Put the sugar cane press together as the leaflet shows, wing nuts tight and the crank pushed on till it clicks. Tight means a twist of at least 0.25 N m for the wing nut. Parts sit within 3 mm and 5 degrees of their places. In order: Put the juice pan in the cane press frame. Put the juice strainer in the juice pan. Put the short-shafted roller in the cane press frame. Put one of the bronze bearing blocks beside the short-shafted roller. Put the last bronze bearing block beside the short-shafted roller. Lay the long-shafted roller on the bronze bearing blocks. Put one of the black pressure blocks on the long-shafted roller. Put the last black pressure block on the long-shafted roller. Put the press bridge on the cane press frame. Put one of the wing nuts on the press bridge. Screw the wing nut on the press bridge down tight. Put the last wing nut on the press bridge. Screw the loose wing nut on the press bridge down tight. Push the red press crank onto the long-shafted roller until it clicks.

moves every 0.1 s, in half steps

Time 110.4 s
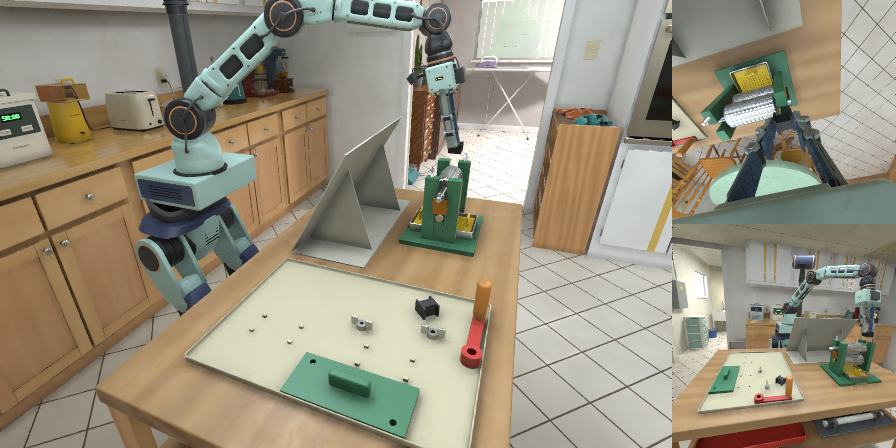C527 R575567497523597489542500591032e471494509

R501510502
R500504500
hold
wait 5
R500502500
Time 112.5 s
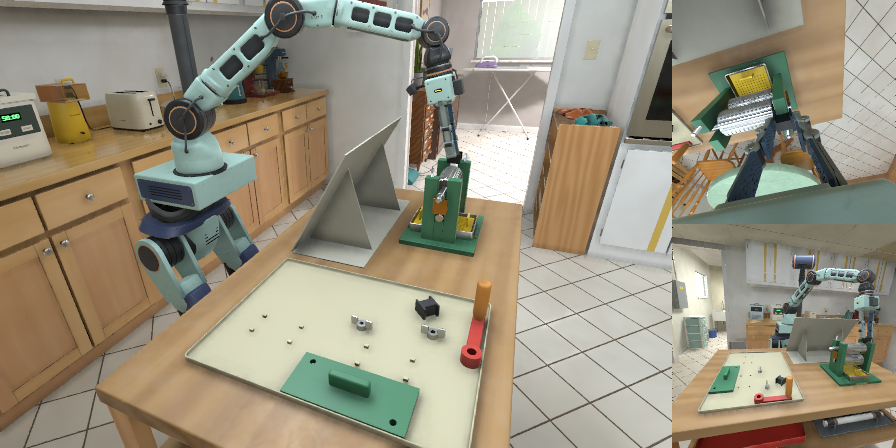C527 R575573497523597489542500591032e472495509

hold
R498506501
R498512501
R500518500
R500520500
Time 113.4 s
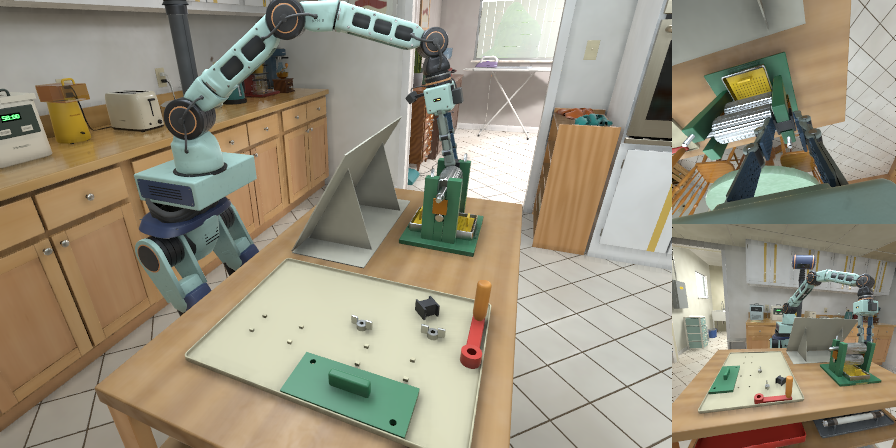C527 R575578497523597489542500591040e472495509

hold
hold
hold
R500488500
R497472499
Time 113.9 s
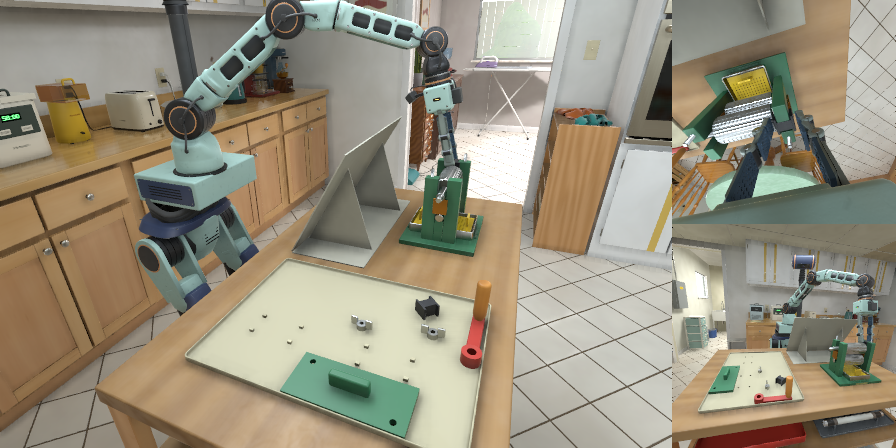C527 R575577497524597489542500591041e472495509

R491450489
R483440470500504500506
R472454434501510502500
R463480403501514502500
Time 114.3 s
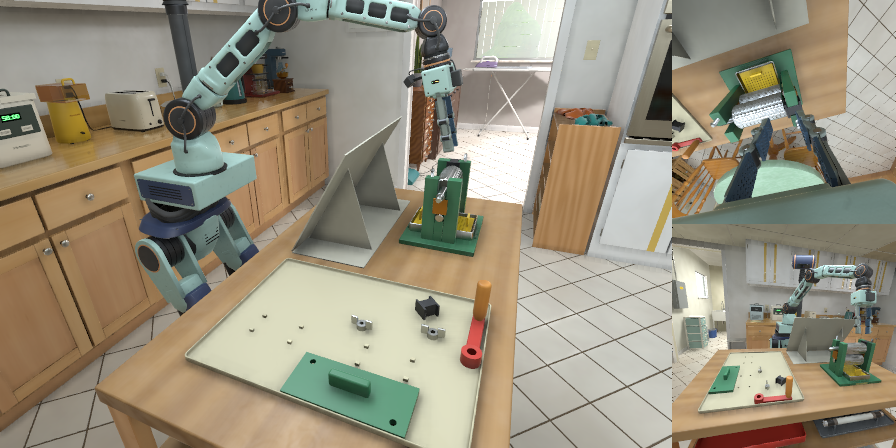C527 R571567490523597488545500589047e468491507

R459502387501522502500
R457510383501528502500
R460518389501530502500
R461524386501530502500
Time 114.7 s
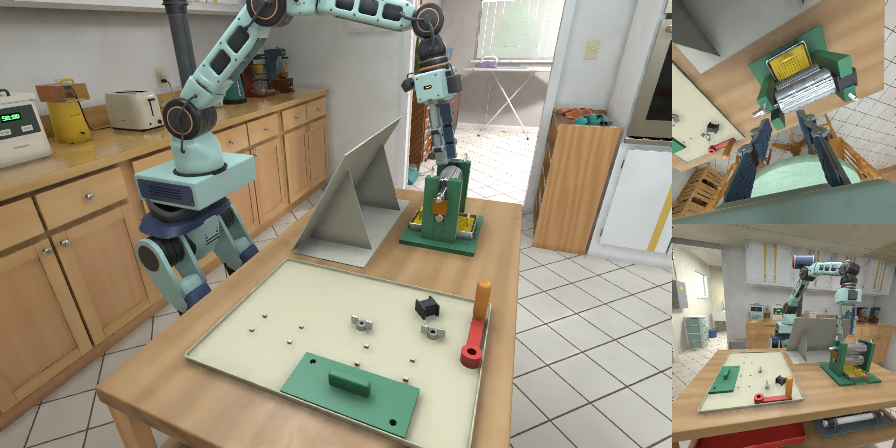C527 R563568468520597486559500581047e465489499

R460528385501530502500
R461528386500530500500
R461530388498532501500
R462532390498530501500
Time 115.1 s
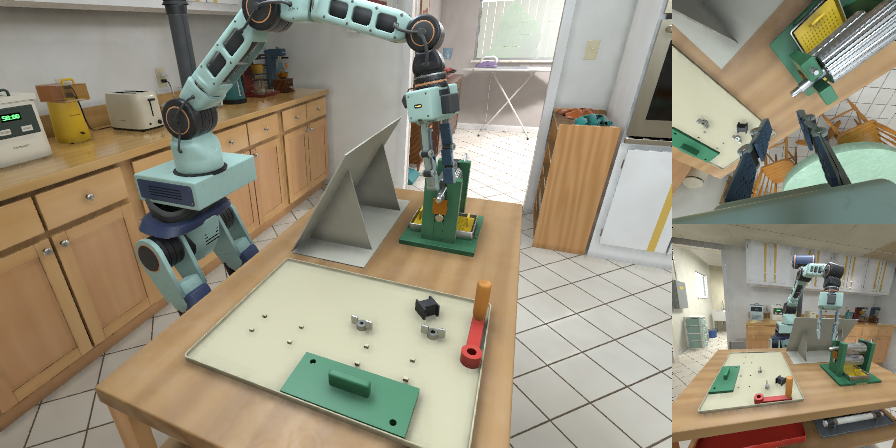C527 R554574440515597482578500562047e465492490

R464538389498530501500
R462540390497530499500
R464544394497530499500
R465548396497528499500
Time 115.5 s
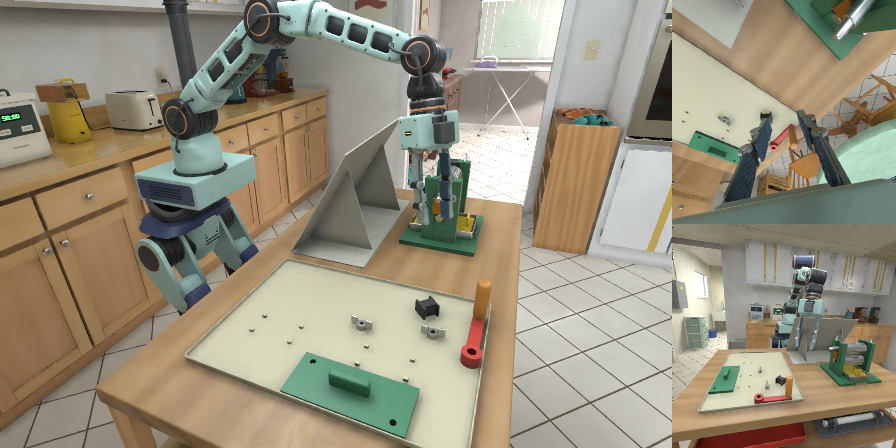C527 R546582419511597478589500546047e467499480

R470554404497522499500
R474556418497516497500
R484550446497508499500
R491540469
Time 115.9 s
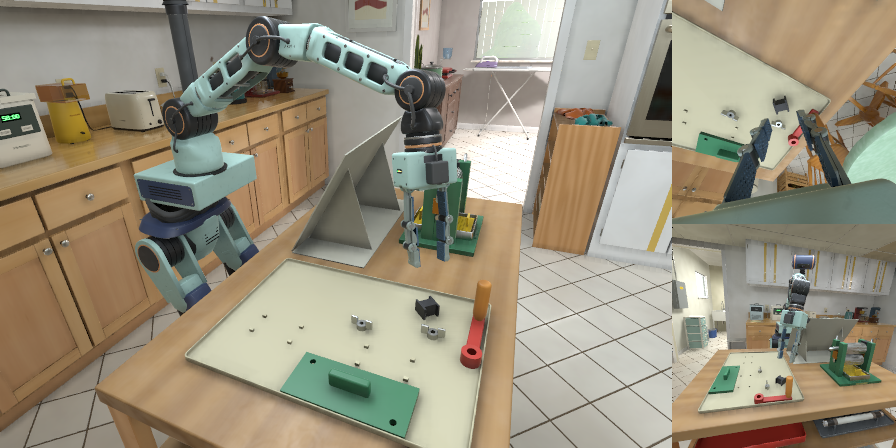C527 R540595399508597476595500531047e469509471

R498526486
R500512496
R500504500
hold
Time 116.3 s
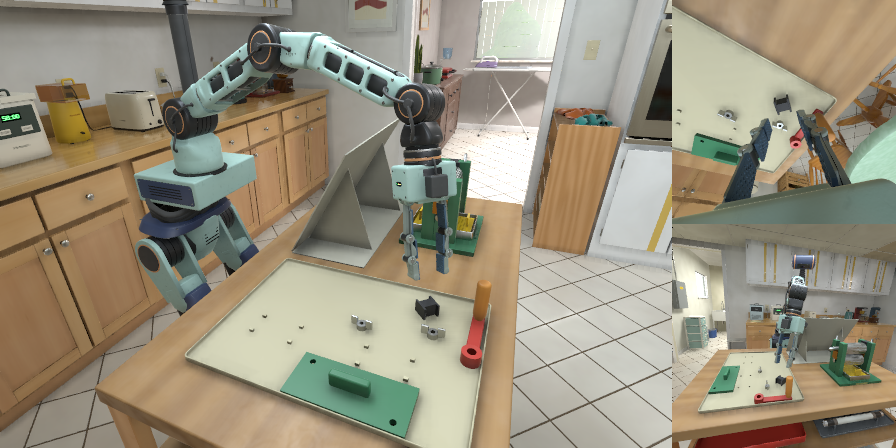C527 R539599397508597476595500531047e469511469

hold
hold
R500512500
R500528500
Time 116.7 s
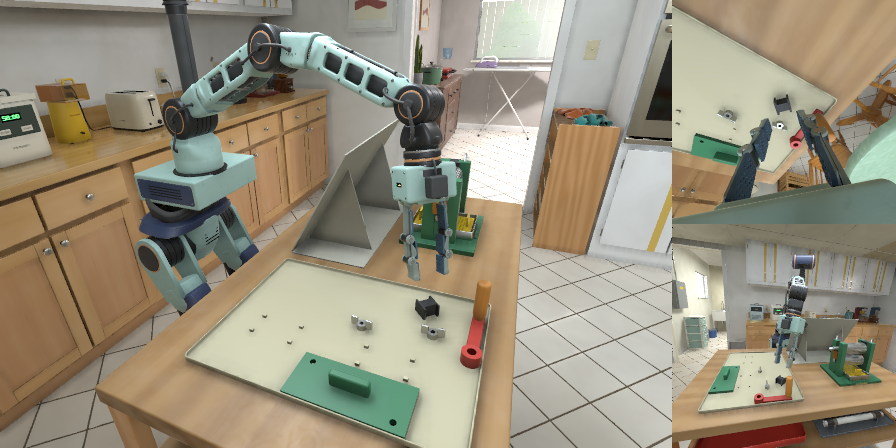C527 R539600397508597476595500531047e469511469

R498546501
R499554503
R500548500499502498500
R501536497
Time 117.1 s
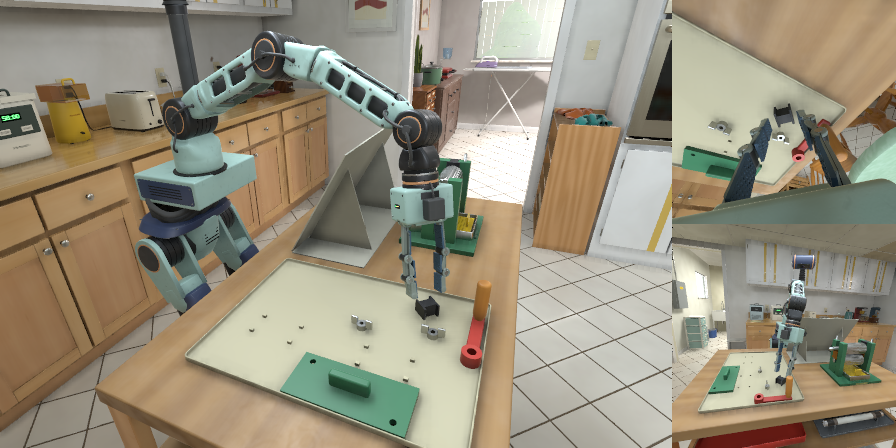C527 R539610397508597475595500531047e471515469

R501526497500500500500
R501522497
R500512500
R500504500
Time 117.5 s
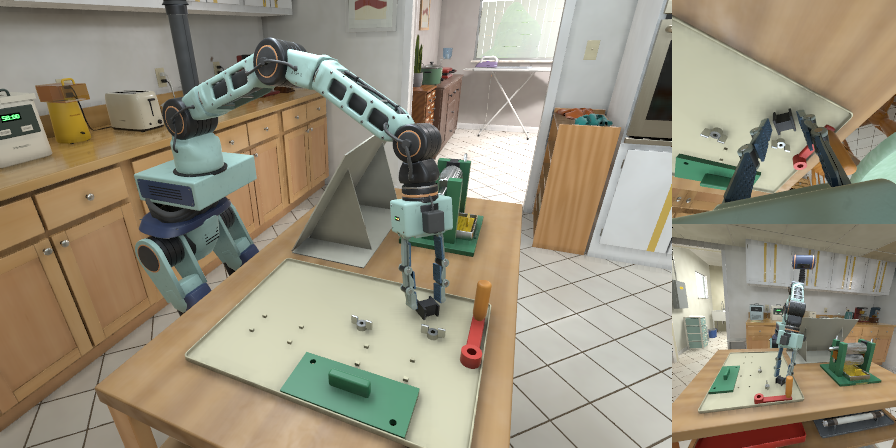C527 R539615396508597476595500530047e472518468

hold
R500500500500500500476
hold
hold
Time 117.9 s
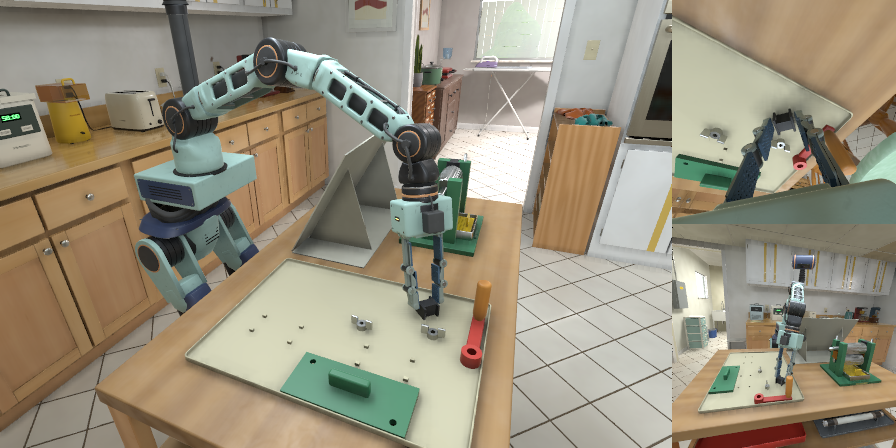C527 R540615396508597475595500530033e472518468

hold
hold
hold
hold
hold
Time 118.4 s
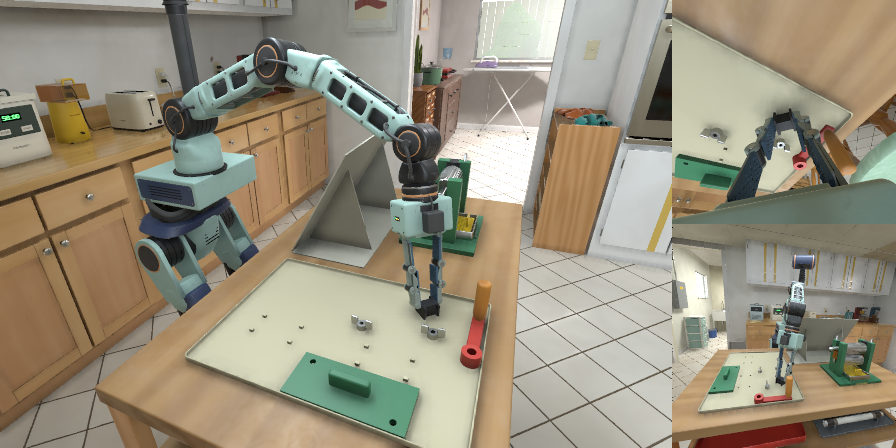C527 R540615396508597475595500530032e472518468

R500488500
R500472500
R499456503
R500444506500498500500
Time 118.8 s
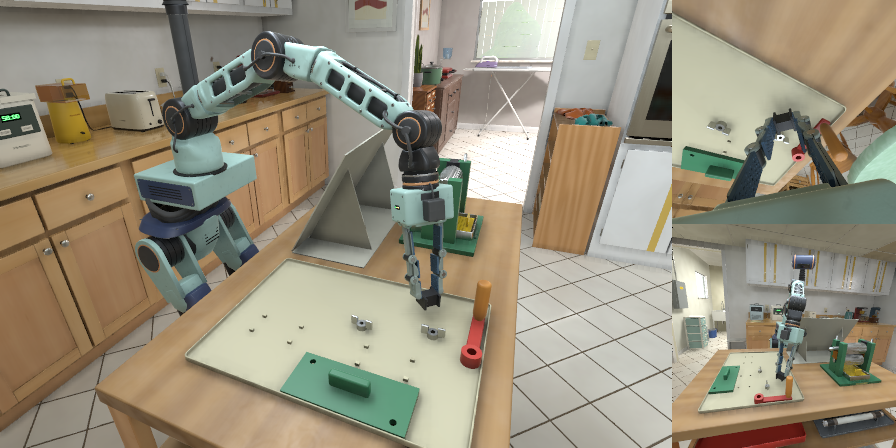C527 R540608397508597475595500531032e471515469

R507430527501492502500
R515420552503484501500e481448523
R523418575503472501500
R526422587503462503500
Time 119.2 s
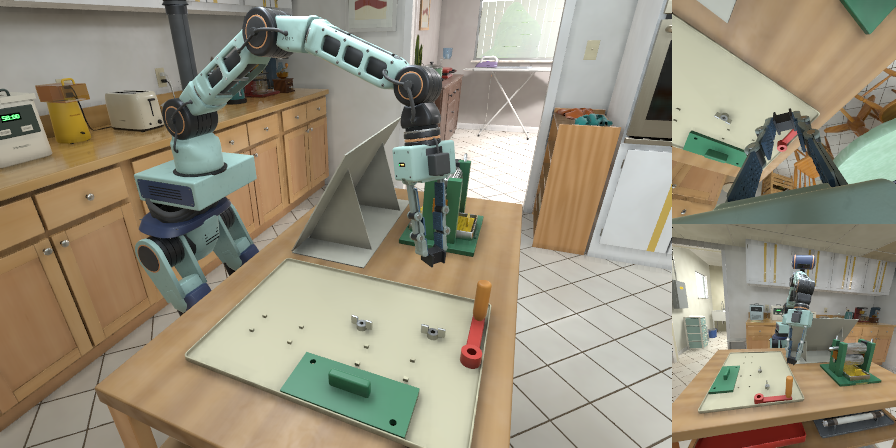C527 R543591409512597478589500546032e467503474

R528430597503458503500
R531434604503458501500
R531440604502458499500
R532444606502458499500
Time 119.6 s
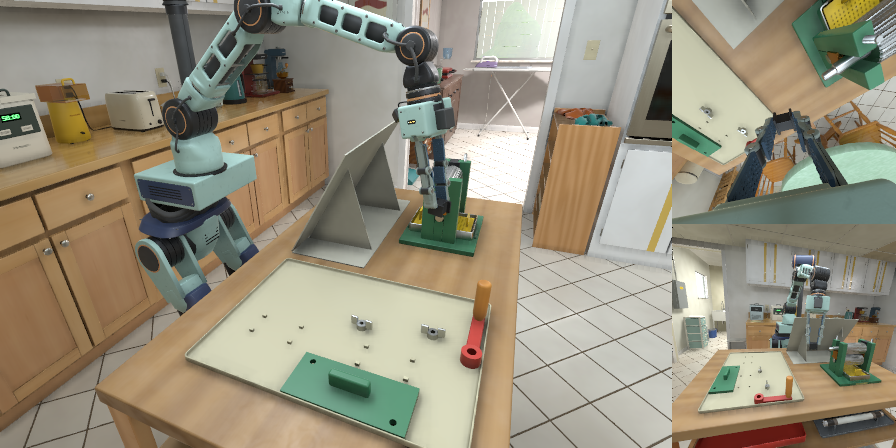C527 R550577432518597483570500572032e462492483

R532448606500458500500
R533452608500458500500
R530460602499466498500
R529470594499474498500
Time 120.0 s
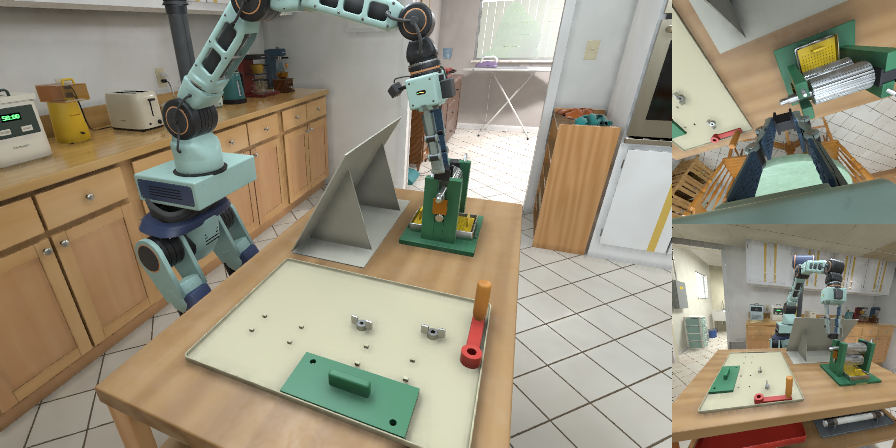C527 R557567455523597488547500588032e459486491

R521488571500486500500
R514506544502494499500
R508512518502498499500
R502508506
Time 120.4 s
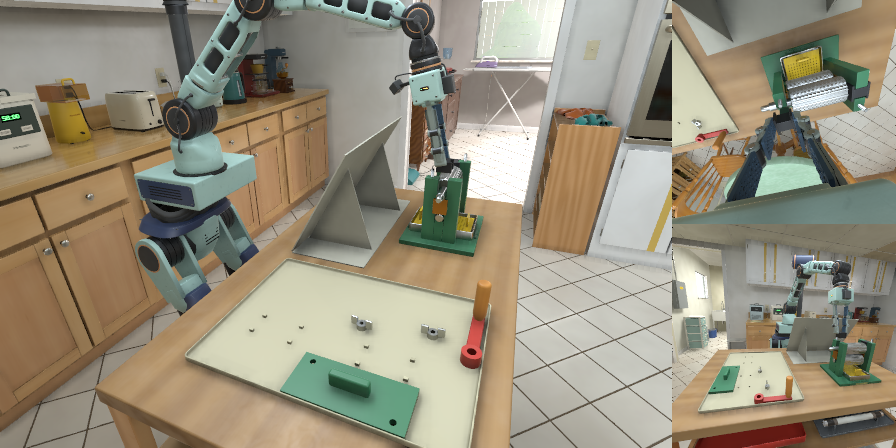C527 R559567463523597489542500591032e460485494

hold
R500502500
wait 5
R500502500
R500506500
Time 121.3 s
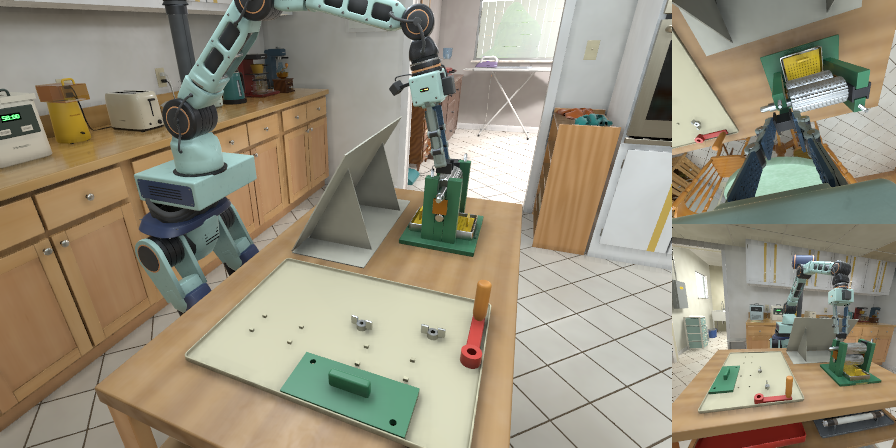C527 R559568463523597489543500590032e460485494

R500510500
R499512498
R499512498
R500510500
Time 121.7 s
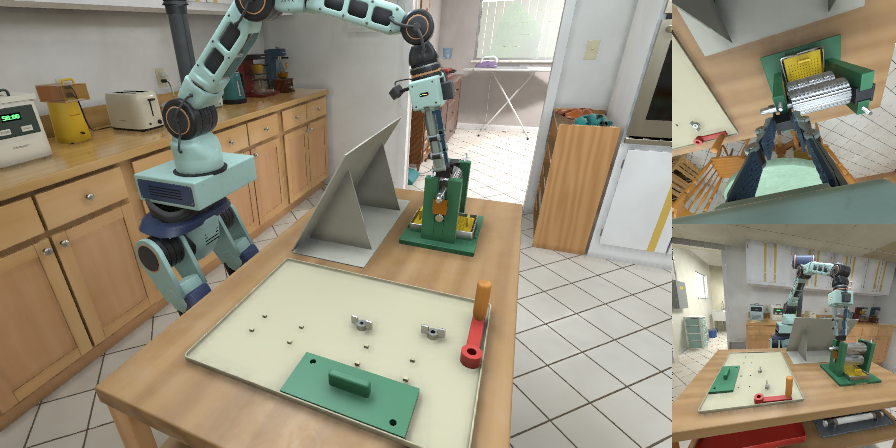C527 R559570463523597489543500590032e460486494

R500510500
R500510500
R500508500
hold
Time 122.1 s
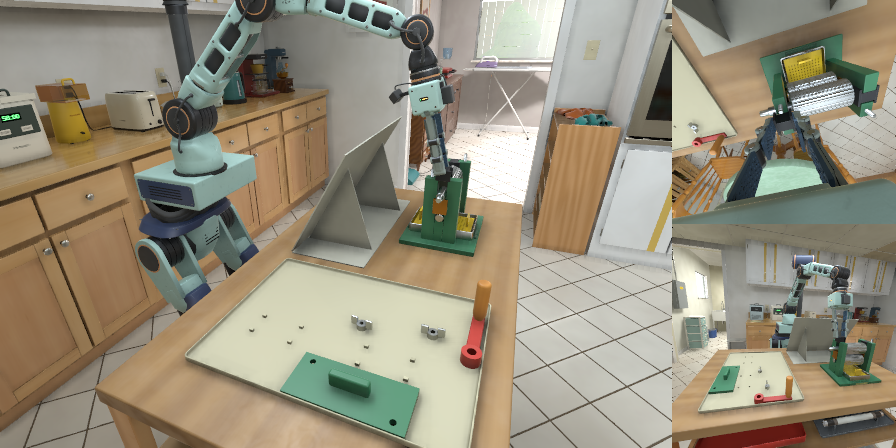C527 R560572463523597489543500590032e461486494

hold
hold
R500506500
R500512500
R500520500
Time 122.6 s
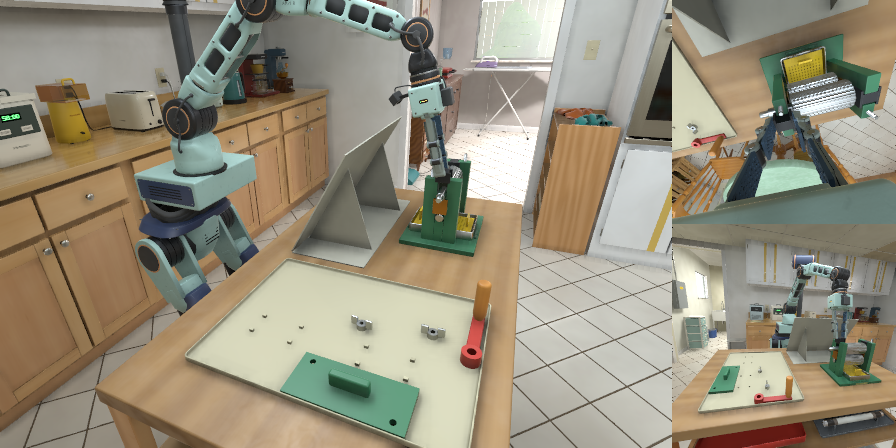C527 R559574463523597489543500590032e461486494

R500522500
R500518500
R500512500500500500510
R500506500500500500509
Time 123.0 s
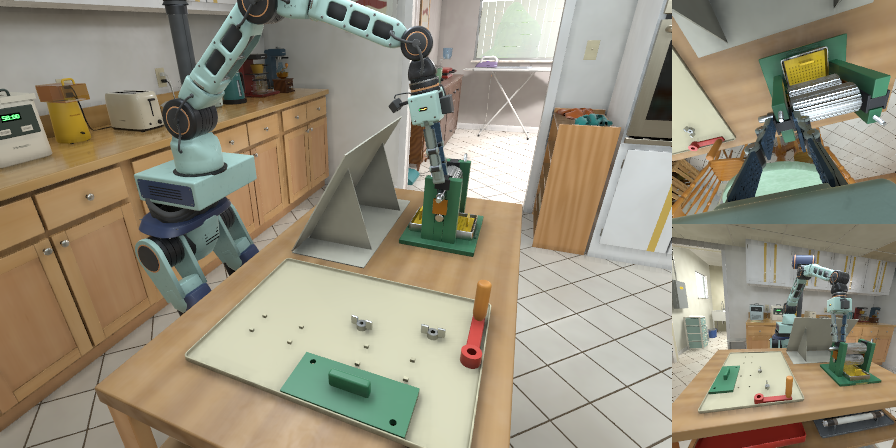C527 R560578463523597489543500590032e462487494

hold
hold
hold
hold
R498486501
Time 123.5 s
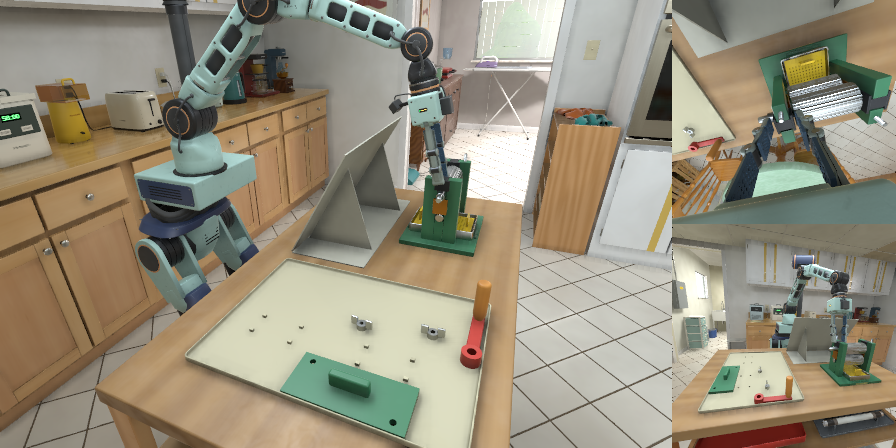C527 R560578463523597489543500590041e462487494

R496470500
R487450486
R474442465500500500491
R456458432499500498500
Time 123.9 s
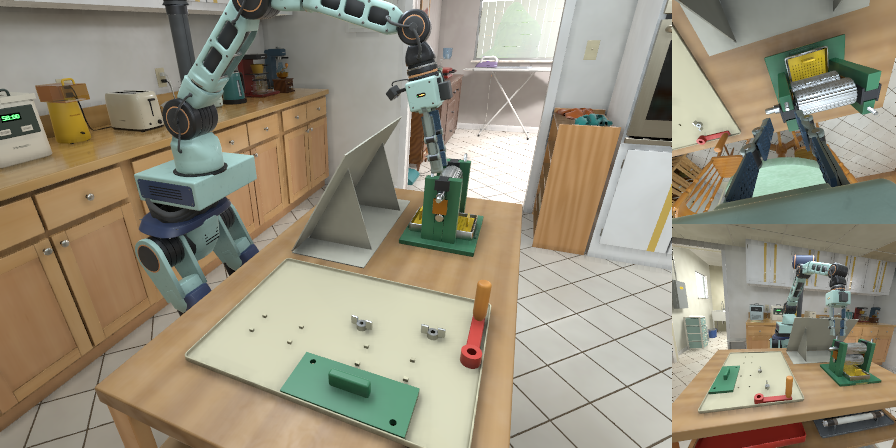C527 R556568460524597489543500590041e458484493

R442482405498500496500
R435500388498500494500
R435508388497500493500
R438516394497500493500
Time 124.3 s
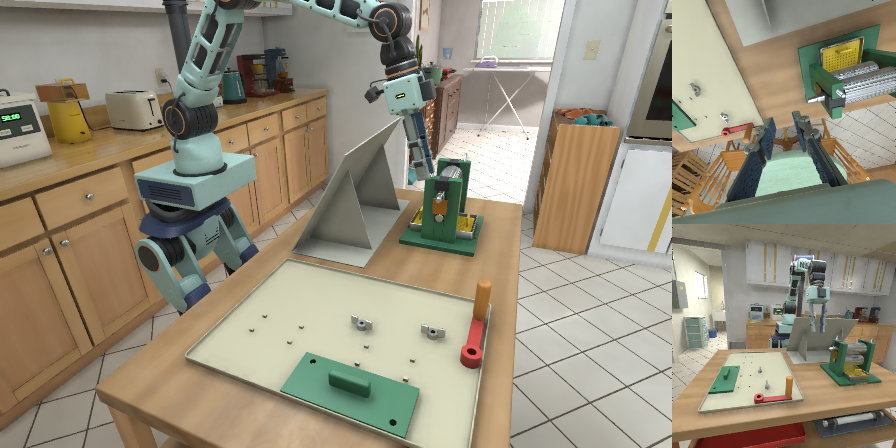C527 R545567440527595488542500591032e448479486

R440520393497500493500
R438522389497500493500
R438524389497502493500
R440526393495502493500
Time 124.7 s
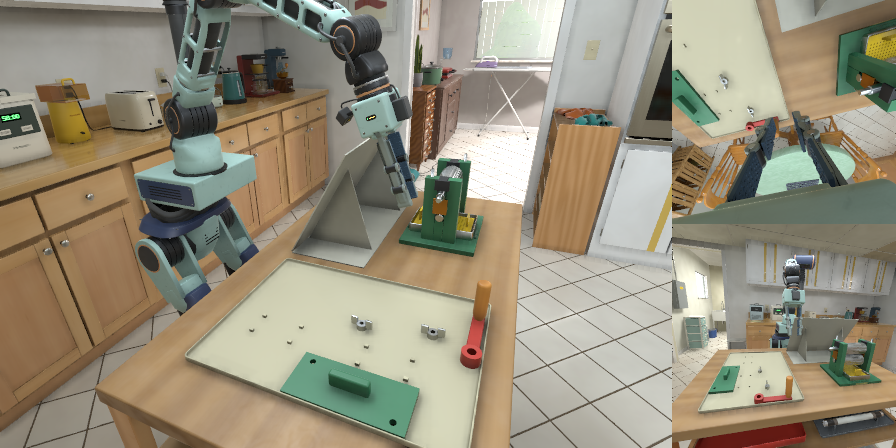C527 R530572413533593485543499590032e441480476

R440528393495500493500
R441530392497500493500
R441532392496500491500
R442536394494500492500
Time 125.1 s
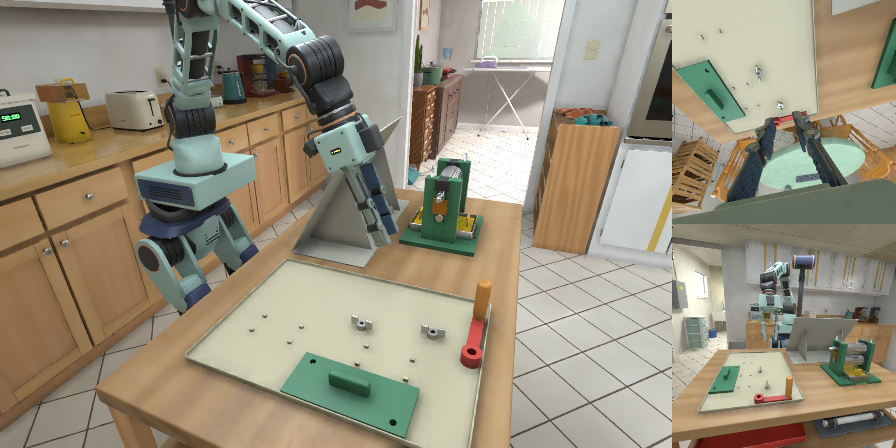C527 R518577392538591483543499590032e435485464

R445536395494500492500
R445542395497500493500
R445546395497500493500
R452550403
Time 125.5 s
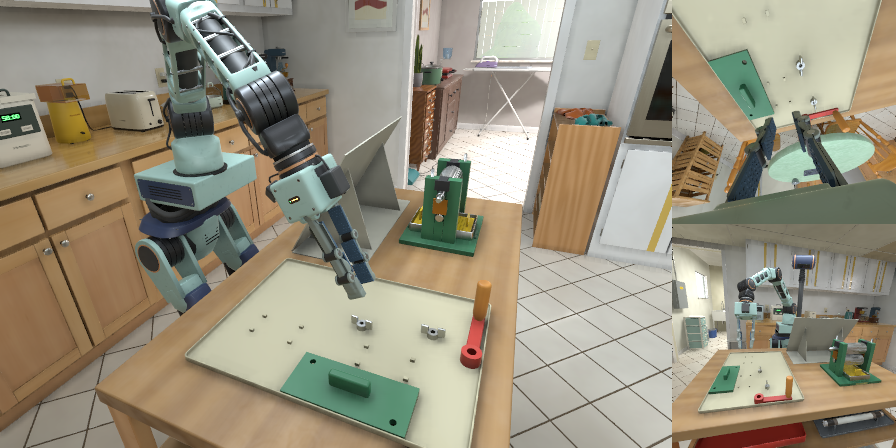C527 R504587366543588480542499591032e429495449

R460552415496502495500
R474552439
R486544462
R497526484
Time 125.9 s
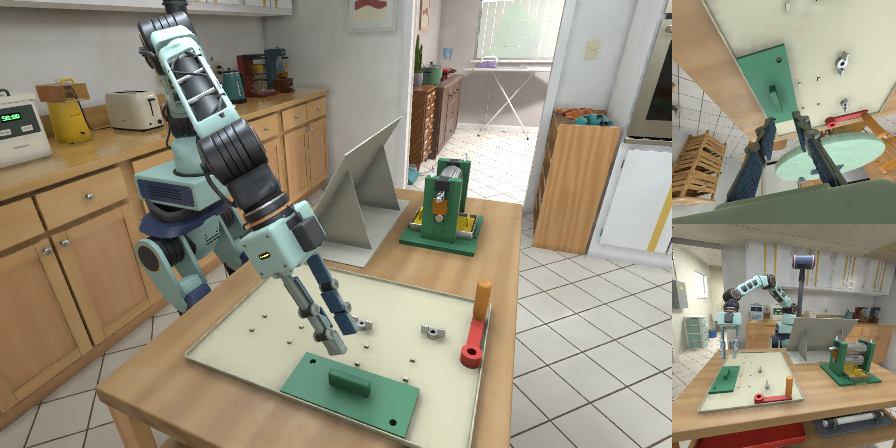C527 R498597353545587479543500590032e427507439

R500514496
R500504500
R500502500500500500500
hold
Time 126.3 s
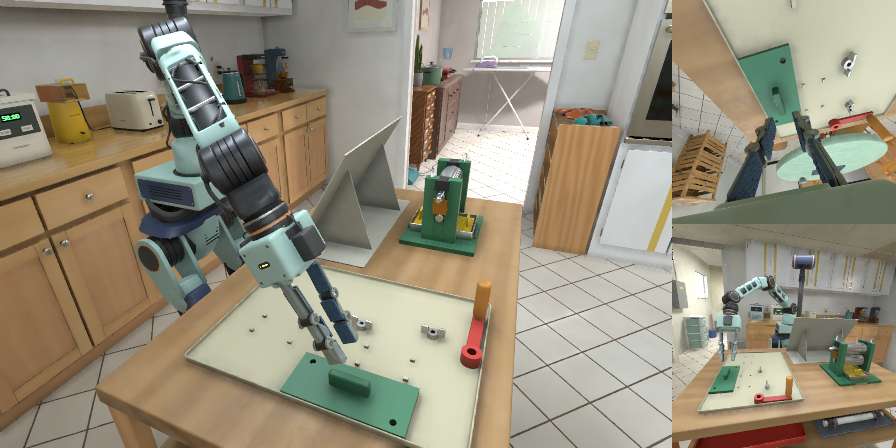C527 R498600351545587478543500590032e427509439

hold
R502512499
R505526496
R509544490
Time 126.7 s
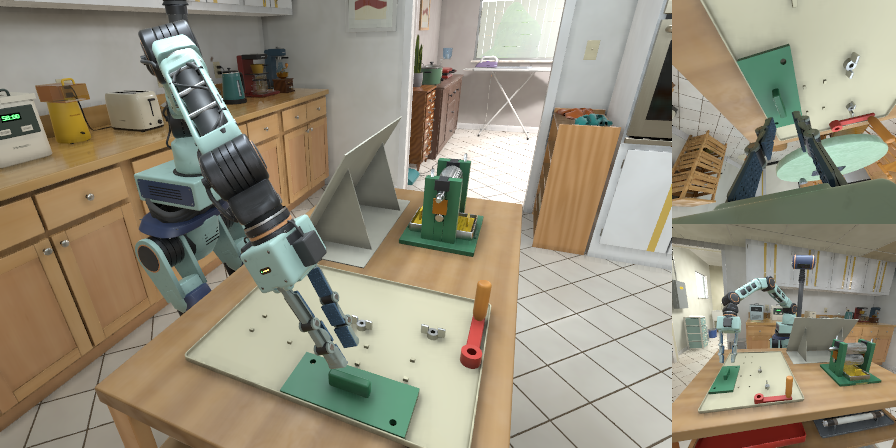C527 R498603351545587479543500590032e427510438

R512552488
R509548492
R507536495
R503526497
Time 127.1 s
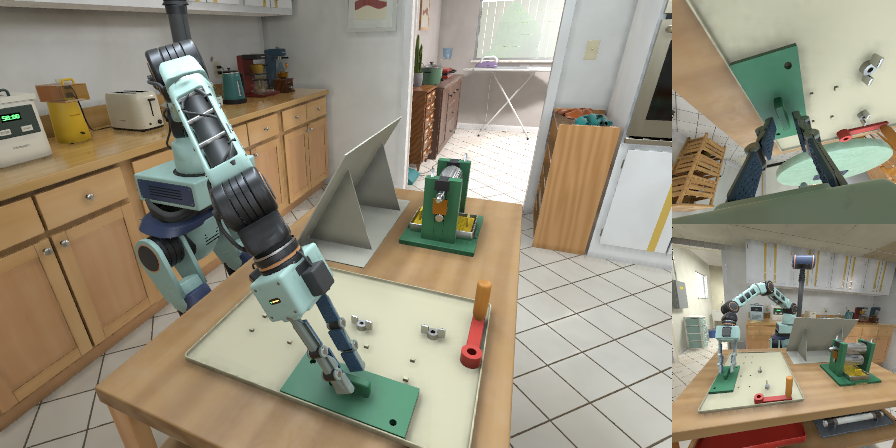C527 R500612349545587479543500590032e429518435

R504522498
R502514499
hold
hold
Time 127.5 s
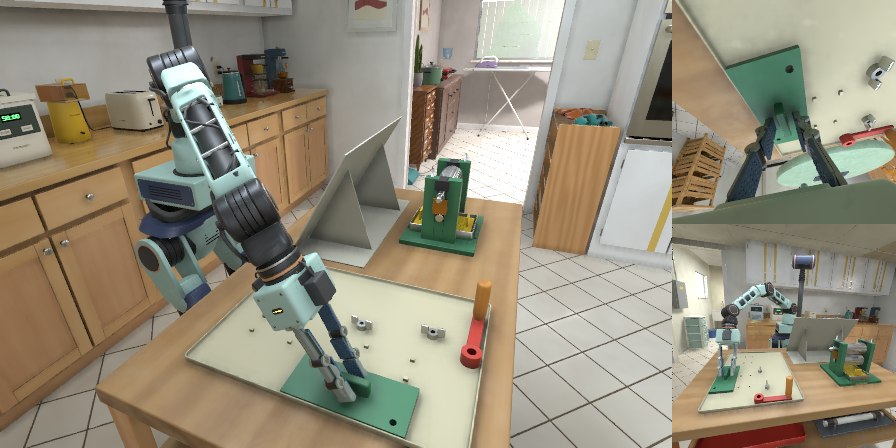C527 R501615349545587479543500590032e430520434

R500500500500500500475
hold
hold
hold
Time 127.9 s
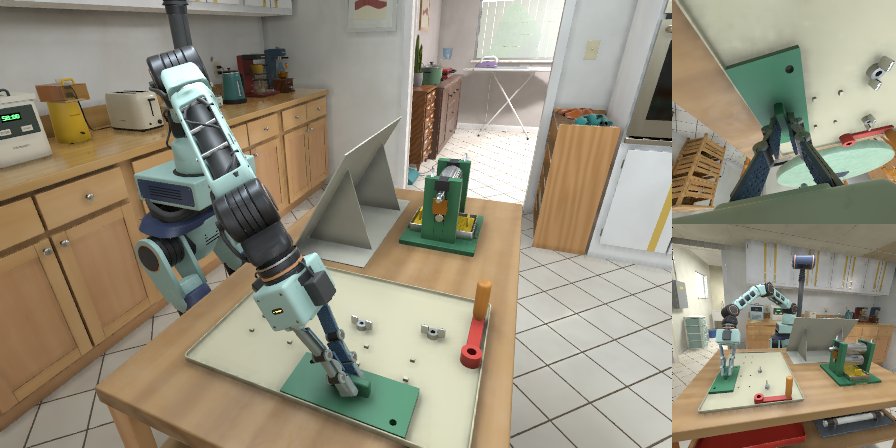C527 R501615349545587479543500590014e430520434

hold
hold
hold
hold
R500490500
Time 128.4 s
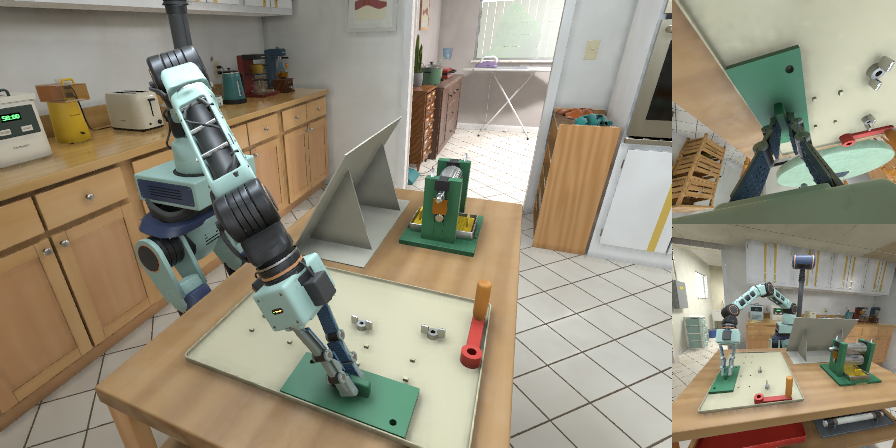C527 R501616349545587479543500590014e430520434

R500476500
R501456502
R503434503
R510416524497498499500
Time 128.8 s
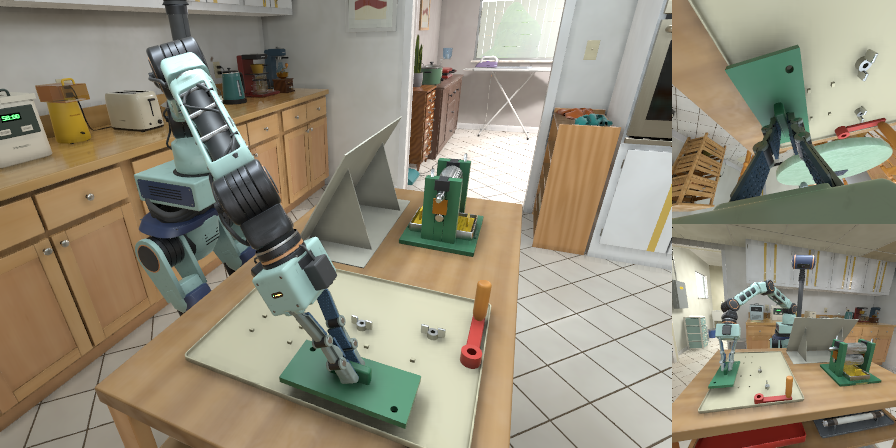C527 R501609349545587479543500590014e430516436

R520416548498492501500
R532422571500486504500
R536432580501478508500
R539440583499472509500
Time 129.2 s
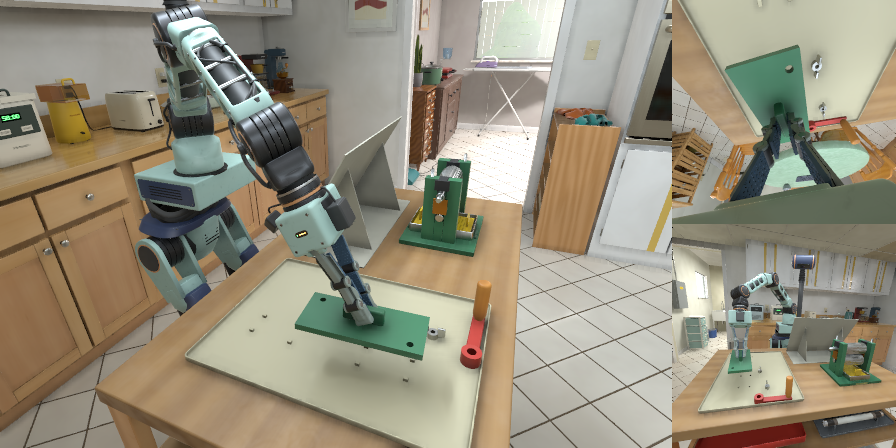C527 R508593365543589485531502595014e431503444

R538442586499466509500
R540444589501462508500
R540446589501460508500
R543448591500458506500
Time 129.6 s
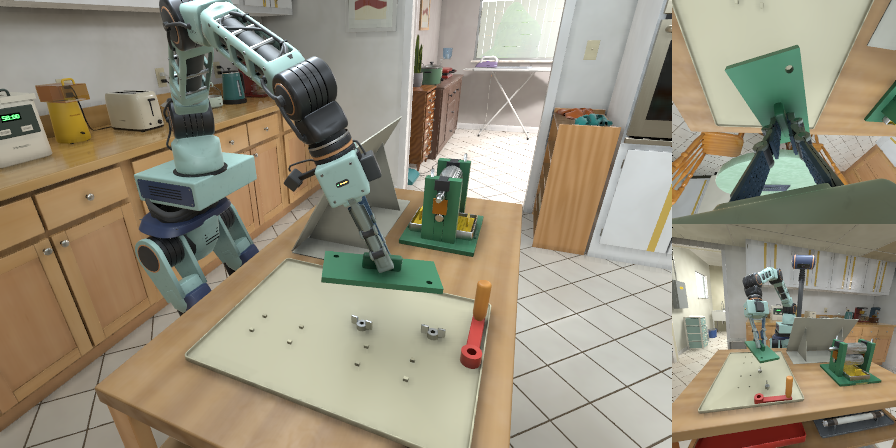C527 R517583384539592497502503600014e434496450

R540452589502460506500
R542454589503460503500
R542456589503460501500
R543456591503460501500
